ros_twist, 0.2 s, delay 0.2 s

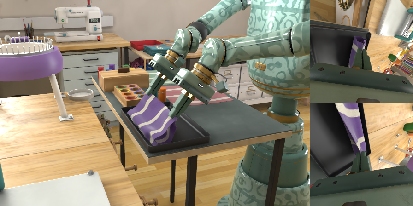R 595 10 88, 61 1 -79, 79 0 61, 2. L 597 209 87, 61 1 -80, 80 -1 61, 2. Base. Camera 935 944 427, -33 -87 -35, -93 35 1

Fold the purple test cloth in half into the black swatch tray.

right_twist: {linear: {x: -0.059, y: -0.002, z: -0.058}, angular: {x: 0.01, y: -0.05, z: 0.00}}
right_gripper: {position: 0.000}
left_twist: {linear: {x: -0.058, y: -0.002, z: -0.060}, angular: {x: 0.00, y: -0.03, z: 0.00}}
left_gripper: {position: 0.000}
cmd_vel: {linear: {x: 0.000, y: 0.000}, angular: {z: 0.00}}
